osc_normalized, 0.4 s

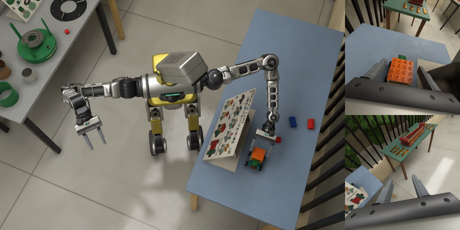R 374 -356 490, 77 28 -57, 34 -94 0, 50. L 369 446 120, 73 -37 -58, -45 -89 0, 84. Base. Camera 924 -5 1914, -42 0 -91, 9 100 -4

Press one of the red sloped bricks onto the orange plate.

[0.000, 0.000, 0.000, 0.000, 0.000, 0.000, 0.09, -0.198, 0.213, 0.165, 0.015, 0.040, 0.065, -0.52, 0.000, 0.000, 0.000]
